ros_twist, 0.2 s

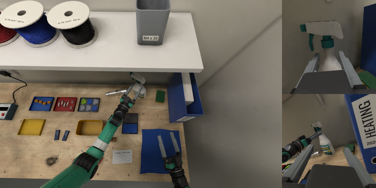R 300 -106 189, 85 53 0, 47 -75 -47, 76. L 527 135 189, 98 -18 0, -18 -98 0, 46. Base. Camera 253 18 805, 35 12 -93, 32 -95 0

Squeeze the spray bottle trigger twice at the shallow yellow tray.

right_twist: {linear: {x: 0.000, y: 0.000, z: 0.000}, angular: {x: 0.00, y: 0.00, z: 0.00}}
right_gripper: {position: 0.076}
left_twist: {linear: {x: 0.079, y: -0.014, z: -0.002}, angular: {x: 0.00, y: 0.00, z: 0.00}}
left_gripper: {position: 0.046}
cmd_vel: {linear: {x: 0.000, y: 0.000}, angular: {z: 0.00}}
